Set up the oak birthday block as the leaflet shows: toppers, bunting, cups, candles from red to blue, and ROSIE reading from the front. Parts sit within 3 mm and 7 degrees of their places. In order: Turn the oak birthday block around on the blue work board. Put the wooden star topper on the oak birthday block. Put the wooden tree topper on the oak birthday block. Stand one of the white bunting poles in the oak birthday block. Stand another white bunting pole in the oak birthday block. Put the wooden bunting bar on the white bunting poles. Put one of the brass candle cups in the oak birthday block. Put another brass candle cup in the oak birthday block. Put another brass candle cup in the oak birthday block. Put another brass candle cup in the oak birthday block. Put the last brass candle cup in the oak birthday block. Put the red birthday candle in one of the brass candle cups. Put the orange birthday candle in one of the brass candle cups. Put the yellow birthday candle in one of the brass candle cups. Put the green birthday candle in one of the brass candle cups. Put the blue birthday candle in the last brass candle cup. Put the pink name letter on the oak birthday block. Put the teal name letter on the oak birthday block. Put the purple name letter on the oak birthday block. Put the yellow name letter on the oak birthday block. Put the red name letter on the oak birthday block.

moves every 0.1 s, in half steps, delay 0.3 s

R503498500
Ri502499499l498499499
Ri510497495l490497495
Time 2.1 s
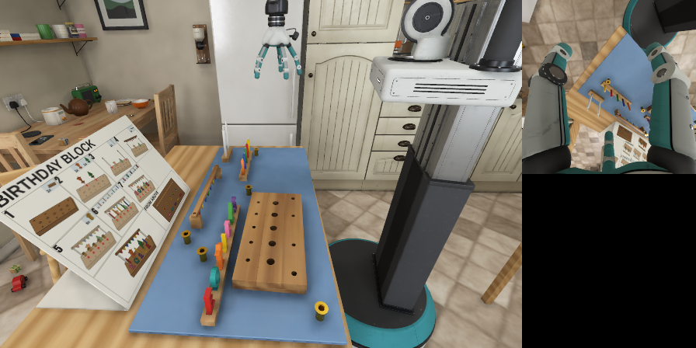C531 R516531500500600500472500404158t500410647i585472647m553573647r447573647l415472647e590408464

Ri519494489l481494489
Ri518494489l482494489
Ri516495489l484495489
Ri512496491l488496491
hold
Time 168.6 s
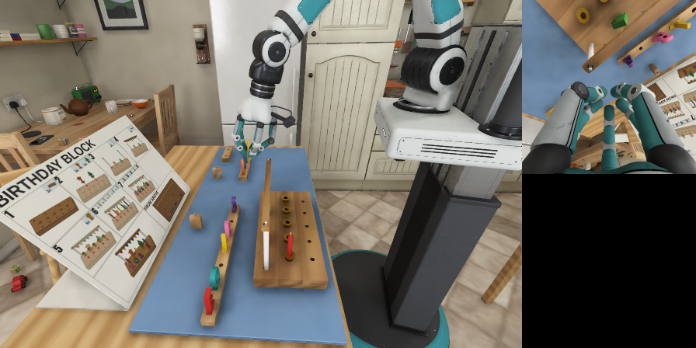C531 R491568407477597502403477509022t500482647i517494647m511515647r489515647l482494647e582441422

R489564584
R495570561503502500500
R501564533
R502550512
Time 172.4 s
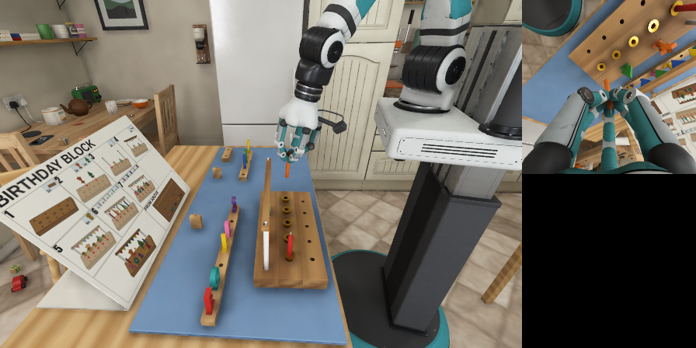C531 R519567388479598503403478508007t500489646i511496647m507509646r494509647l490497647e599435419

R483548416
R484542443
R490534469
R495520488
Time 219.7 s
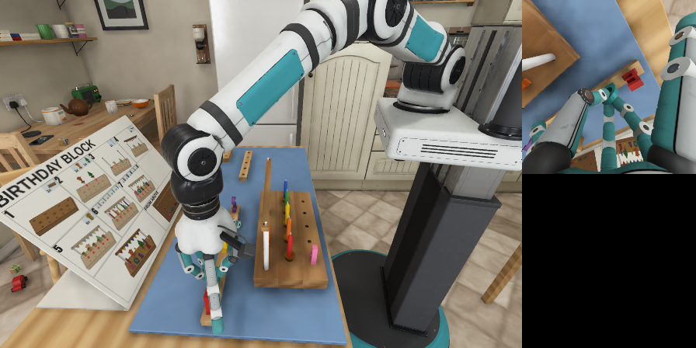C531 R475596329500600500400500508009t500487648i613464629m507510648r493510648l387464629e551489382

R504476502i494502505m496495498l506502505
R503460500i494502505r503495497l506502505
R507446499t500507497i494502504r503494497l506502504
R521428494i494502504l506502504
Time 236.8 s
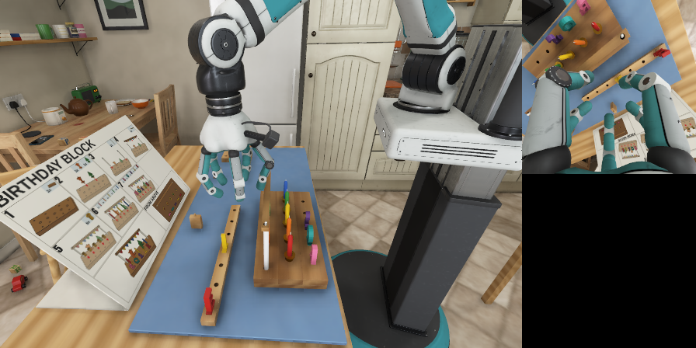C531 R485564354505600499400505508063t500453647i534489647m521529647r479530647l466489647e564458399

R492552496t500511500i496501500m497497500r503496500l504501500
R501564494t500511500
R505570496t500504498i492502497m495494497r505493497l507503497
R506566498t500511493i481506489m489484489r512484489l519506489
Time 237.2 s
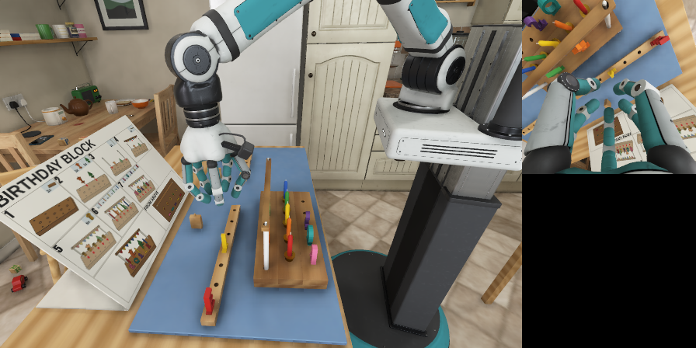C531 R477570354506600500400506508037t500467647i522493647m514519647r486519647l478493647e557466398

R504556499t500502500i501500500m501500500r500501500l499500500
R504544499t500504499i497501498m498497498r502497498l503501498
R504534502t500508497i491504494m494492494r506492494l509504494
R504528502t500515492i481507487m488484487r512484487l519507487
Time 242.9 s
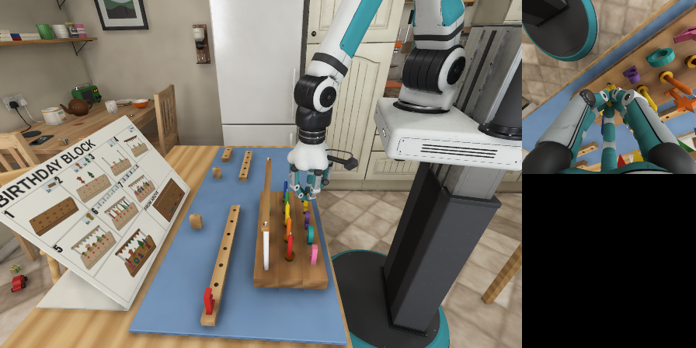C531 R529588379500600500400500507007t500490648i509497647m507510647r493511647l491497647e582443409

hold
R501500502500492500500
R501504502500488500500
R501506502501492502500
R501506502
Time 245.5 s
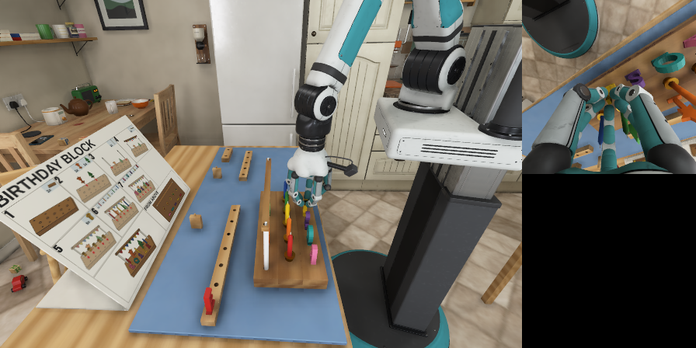C531 R529592380500600500400500501021t500482647i516495647m511515647r489516647l485495647e579445407

R458414462499502498500
R439422444
R426440429500502500500
R421458420500504500500
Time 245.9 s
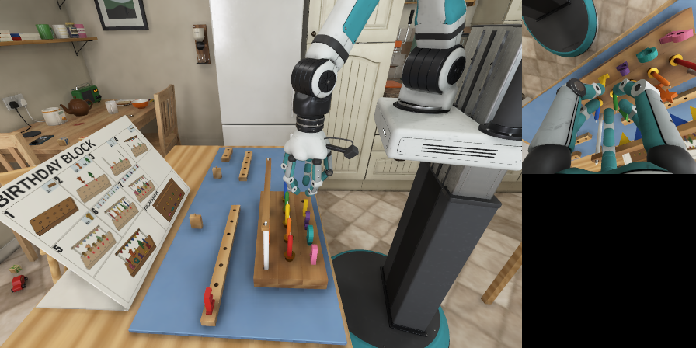C531 R525578376500600500400500502034t500476647i523493647m514520647r485520647l477492647e585441410

R419472414500504500500
R419484411
R421498410498502501500
R424508410498504501500
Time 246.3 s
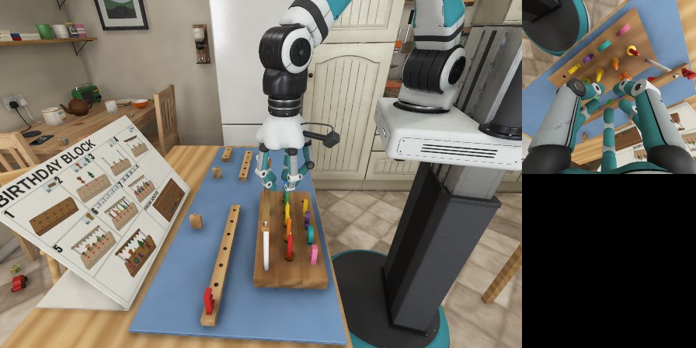C531 R509566360500600500400500504033t500476647i523492647m514520647r485520647l477492647e581444406

R425520409
R428530409498502501500
R437546417
R445558426500502503500
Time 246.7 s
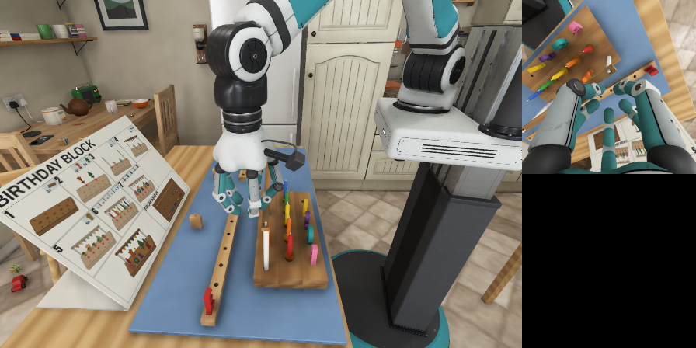C531 R491566340501600500400501506033t500476647i523492647m515520647r485520647l477492647e568457394

R456570443
R470578457
R484572477497500503500
R494558492
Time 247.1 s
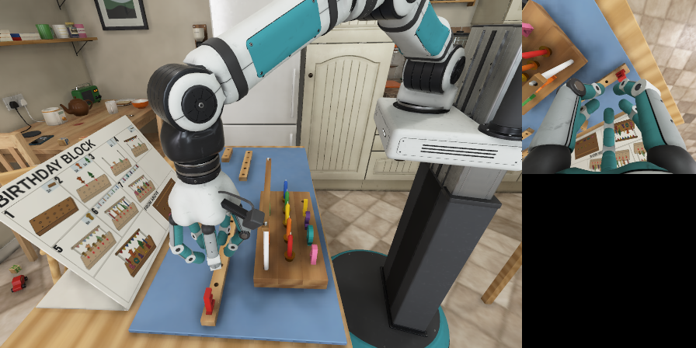C531 R477578322501600501400501508033t500476647i523492647m515520647r485520647l477492647e556480382

R500542500
R503534503
R504518502
R504506502
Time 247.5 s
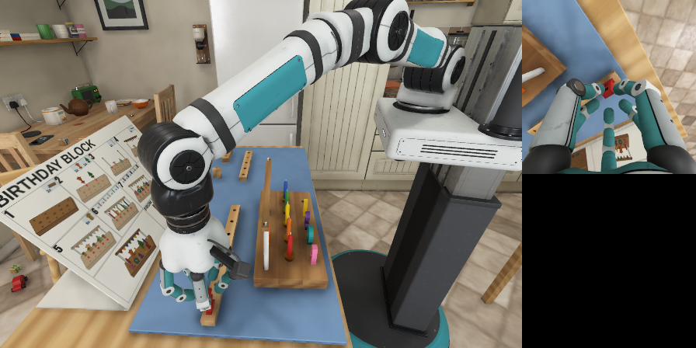C531 R474593317500600500400500508033t500476647i523492647m515520647r485520647l477492647e551498377

hold
hold
Rt500504500i497501500m498497500r502498500l503501500
Rt500506500i495502500m497496500r503496500l505502500
Rt500506500m497496500l505502500
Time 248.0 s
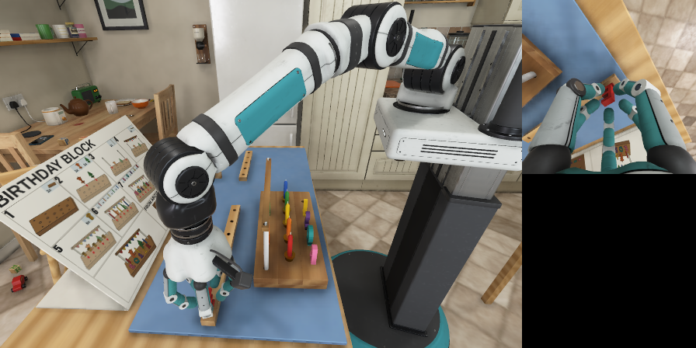C531 R474596317500600500400500508033t500476647i523492647m515520647r485520647l477492647e550500377

Rt500506500i495502500m497495500r503496500l505502500
Rt500506500i495502500m497495500r503496500l505502500
Rt500506500i495502500m497495500r503496500l506502500
Rt500506500i499500500m496495500r503496500l501500500
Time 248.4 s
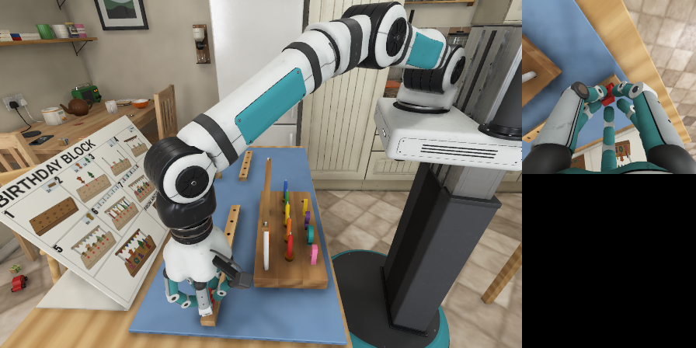C531 R474596317500600500400500508024t500482647i519494647m512517647r488517647l481494647e550500377

Rt500506499m496495499r503496500l501500499
R501498502t500501499m496495499r503496500
Rm499499499r504495500
Rt500505497i495501497m497496497r502497497l506501497
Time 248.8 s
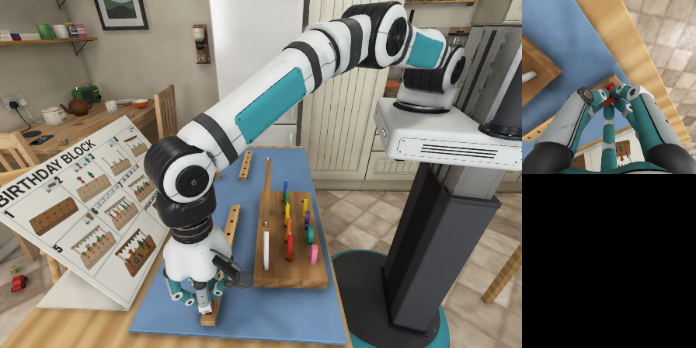C531 R474596317500600500400500508012t500488648i517495648m509512648r491513647l483495648e550500377

Rt500508496i492502496m497494496r503496496l508502496
R504492502t500508497r502497497
R504478502t500506498r502496497
R504462502l507501497
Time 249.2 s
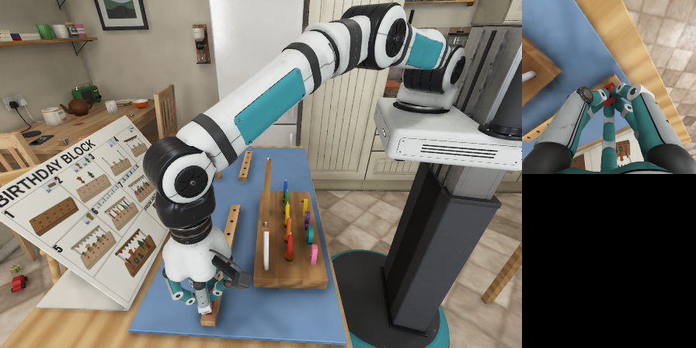C531 R474596317500600500400500508009t500488647i517495647m507510647r493510647l484495647e550500377

R507446505
R512428511
R523408522
R538398536
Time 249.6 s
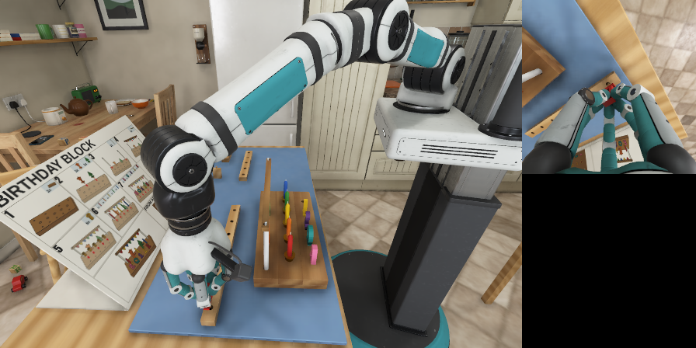C531 R474591317500600500400500508009t500489648i516496647m507510647r493511646l484496647e551497377

R550402552
R559412566
R565424576
R573438585
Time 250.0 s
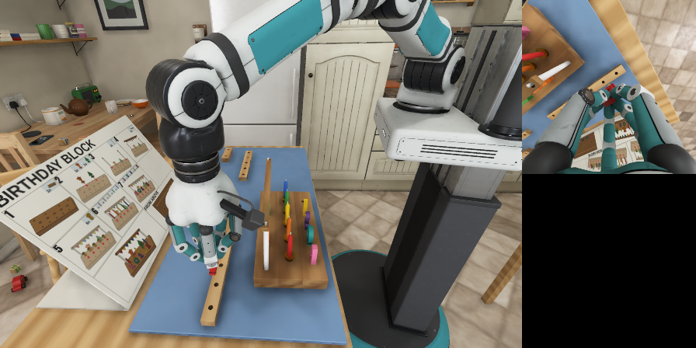C531 R479572323499600500400499508009t500489648i516496647m507510647r493511646l484496647e556480381

R576452593t500506497r501495498l507500497
R575466598
R576482603
R578496604
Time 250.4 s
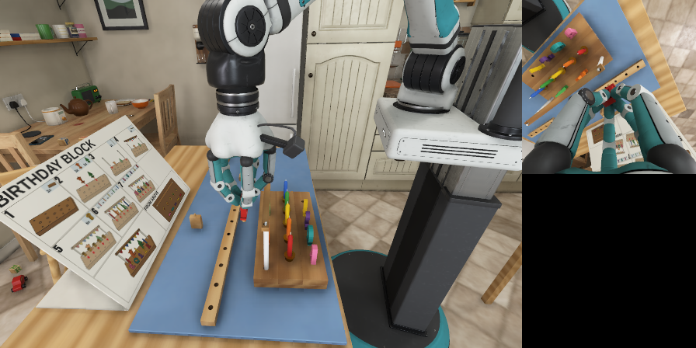C531 R493557340499600499400499508009t500489648i516496647m507510647r493511646l484496647e569457394

R575510604
R572524604502498499500
R567540600
R562556594
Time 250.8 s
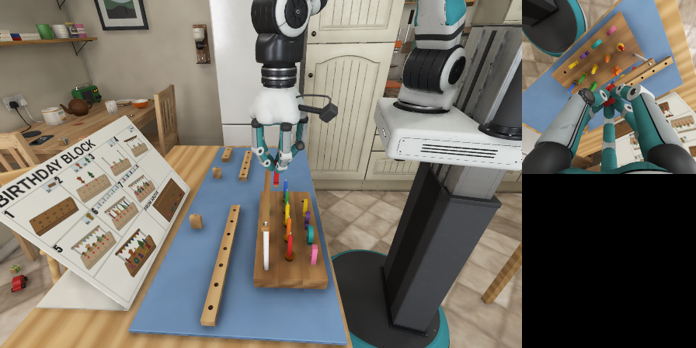C531 R510554362499600499400499508009t500489648i516496647m507510647r492511646l484496647e584442408

R553576583
R544588570
R532592549
R520586530
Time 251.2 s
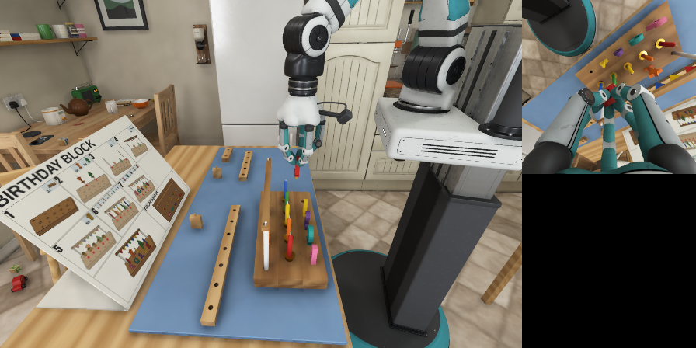C531 R523565383499600499400499507009t500489648i516496647m507510647r492511646l484495647e594437417

R510564515
R505538506
R504516502t500507496i494501498m499494497r500495498
hold
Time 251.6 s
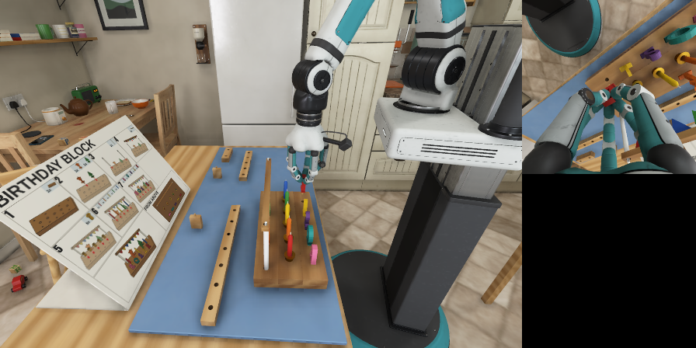C531 R529584392500600500400500507009t500489648i516496647m507510647r492511646l484495647e587439416

R501498502
hold
hold
R506500501500498500500
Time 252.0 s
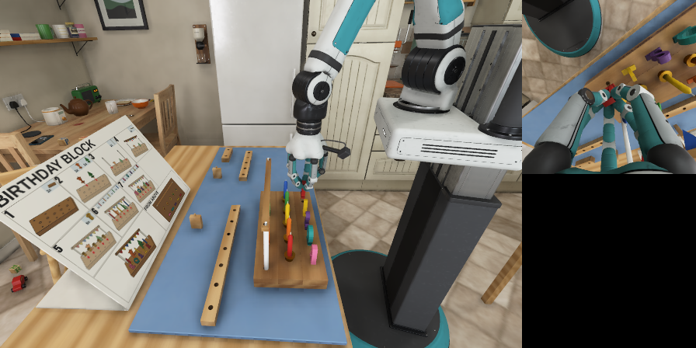C531 R529588392500600500400500507009t500489647i516496647m507510647r492510646l484495647e583441415

R507500502
R507502502500498500500
R504502502
R503504500
R501506502
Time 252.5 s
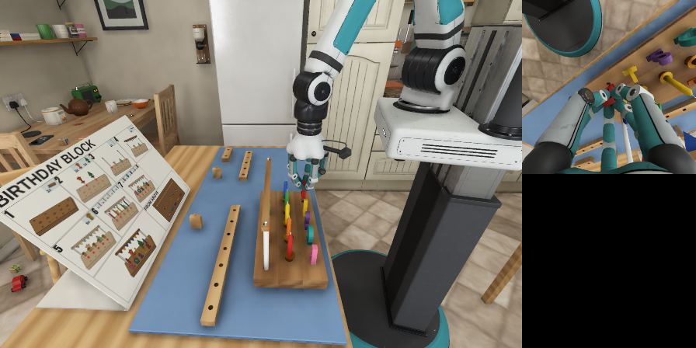C531 R530588392500600500400500506009t500489647i516496647m507510647r492510646l484495647e583441415

R501508502
R501508502
R501510502
R501510502
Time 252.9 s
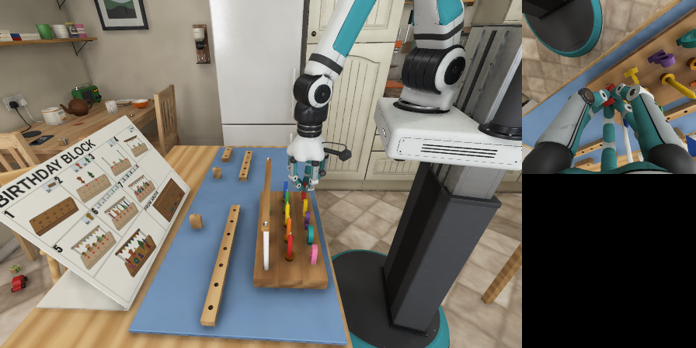C531 R530590392500600500400500505009t500489647i516496647m507510647r492510646l484495647e582442414

R500508503
R500506503
R501504502
hold
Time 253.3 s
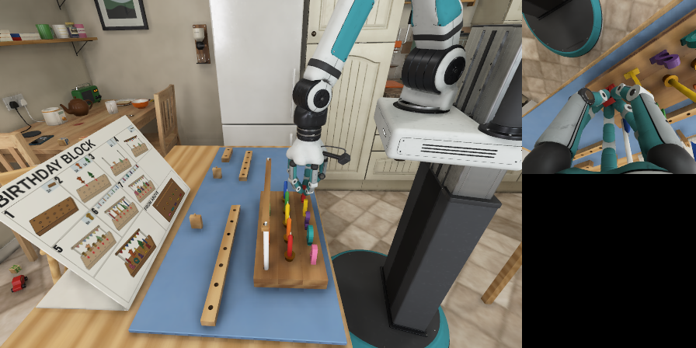C531 R530592392500600500400500505009t500489647i516496647m507510647r492510646l484495647e580443413

hold
Ri493501497m499494498
Rt500505498i495500498m499496499r500497499l506500498
R501500502t500502499i498500499m500498499r500499499l502500499
Rt500499500i501500500m500500499r500501500l499500500
Rm501501500
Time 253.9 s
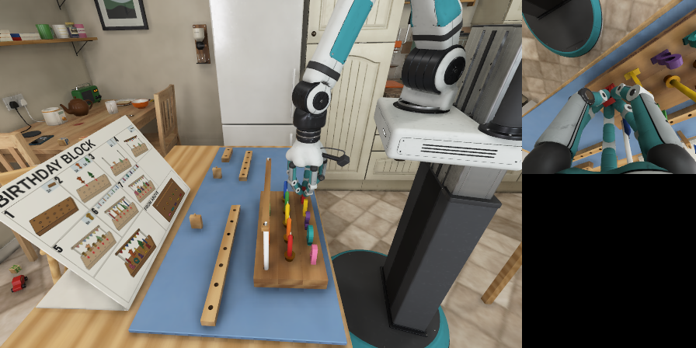C531 R529593392500600500400500505009t500489647i516496647m507511647r492510646l484495647e579443413

Rt500499500i501500500m501501500r499501500
Ri501499500m501501500l499499500
R503496500t500497500i503499500m502503500r497502500l497499500
R503492500t500492499i506498499m504505499r496505500l494497499
R501488502t500490499i508497499m506507499r494508500l492497499
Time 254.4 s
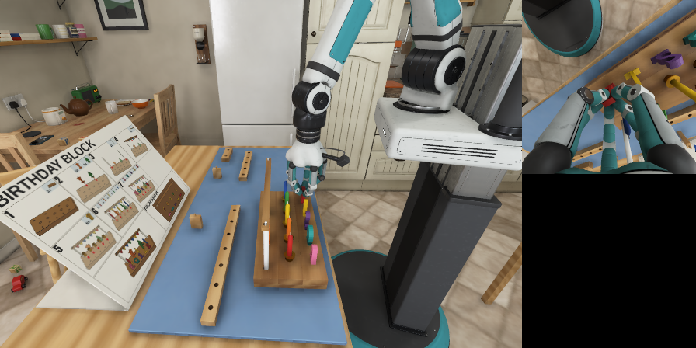C531 R529593392500600500400500505012t500487648i517496647m508512647r492512647l482495647e579444413

R503478500t500489499i510496500m507508500r494509500l490496500
R509466498t500489499i510496500m507509500r493510500l489496500
R531454485t500489500i511496500m507509500r493510500l489496500
R557446472t500489500i511496500m507510500r493510500l489496500
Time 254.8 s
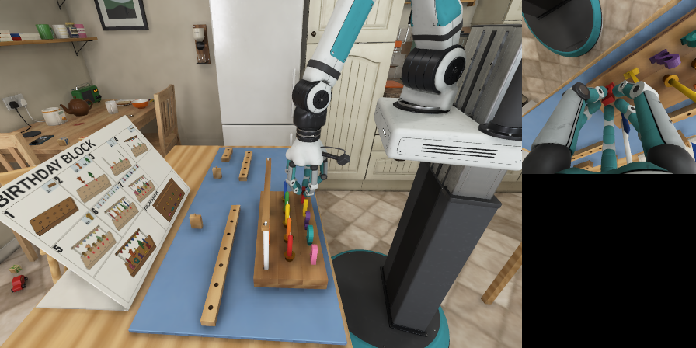C531 R529592392500600500400500505023t500480647i522494646m511516646r488516646l478493646e580443413

R574450468t500489500i511496500m507510500r493510500l489496500
R578460472t500489500i511496500m507510500r493510500l489496500
R557468482t500489500i511496500m507510500r493510500l489496500
R531472490t500489500i512496500m507510500r493510500l489496500
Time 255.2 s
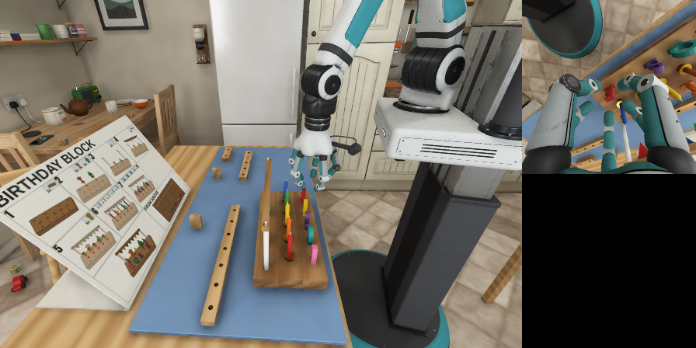C531 R535583389500600500400500505050t500467647i534489647m519526646r480527646l465489646e591438416

R510482497t500489500i512496500m507510500r493510500l488496500
Rt500489500i512496500m507510500r493510500l488496500
Rt500488500i511496500m507510500r493510500l488497500
Rt500488500i511496500m507510500r493510500l489497500
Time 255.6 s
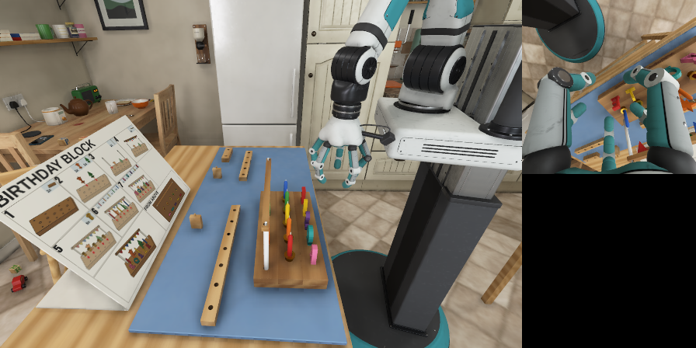C531 R548575384499600500400499505078t500453647i547485647m527538646r472539646l453484647e603434419

Rt500488500i511497500m507509500r493510500l489497500
Rt500489500i511497500m507509500r493510500l489496500
Rt500489500i511497500m507509500r493509500l489496500
R498500501t500489500i511496500m507510500r493509500l489496500
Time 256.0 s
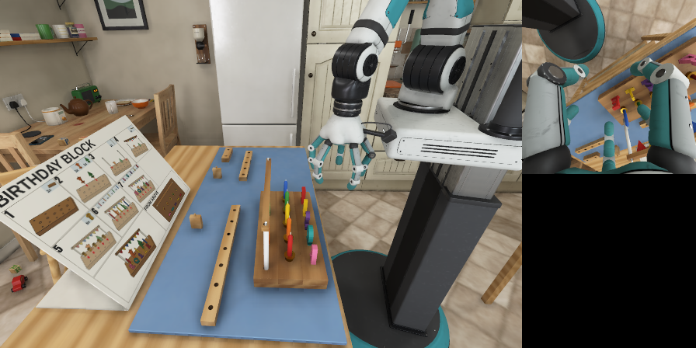C531 R548575384500600500400500505107t500439647i561480647m535549646r464550647l439480647e604434420

Rt500489500i511496500m507510500r493509500l489496500
Rt500490500i511496500m507510500r493509500l489497500
Rt500492501m507509500r494508500
Rt500493500
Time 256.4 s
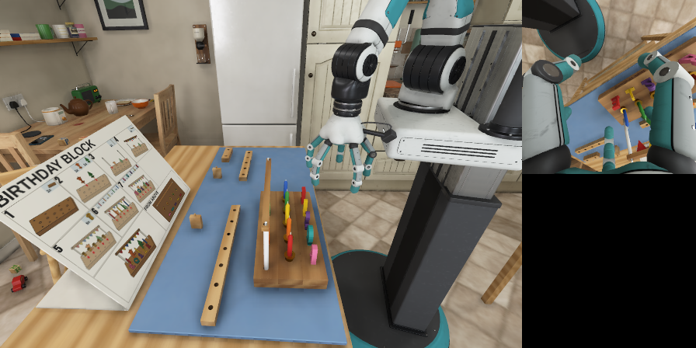C531 R548575384500600500400500505135t500424647i574476647m544561647r455562647l425476647e603434420

Ri501500500
hold
hold
hold
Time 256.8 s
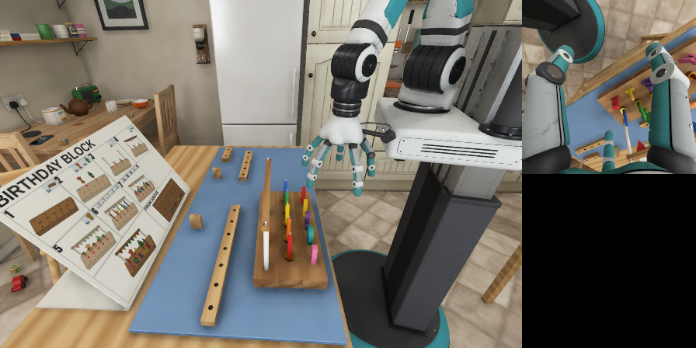C531 R547575384500600500400500505158t500412647i585472647m553573647r447573647l414472647e603434419

hold
hold
hold
hold
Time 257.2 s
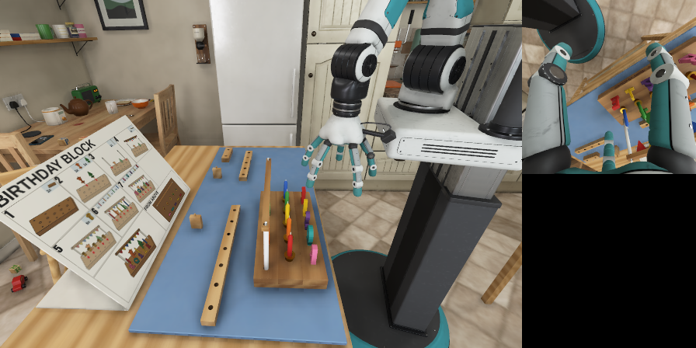C531 R547575384500600500400500505158t500410647i586472647m553573647r447573647l414472647e603434419

hold
hold
hold
hold
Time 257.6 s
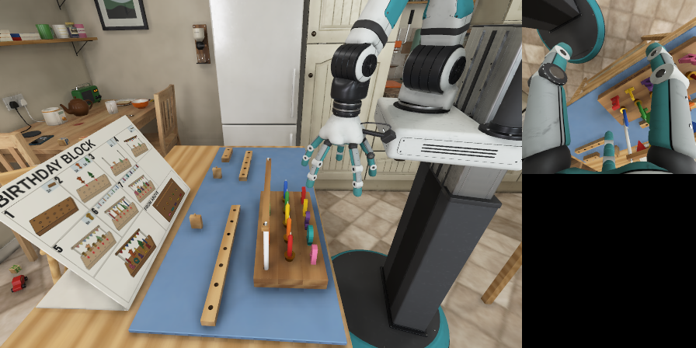C531 R547575384500600500400500505158t500410647i586472647m553573647r447573647l414472647e603434419

done
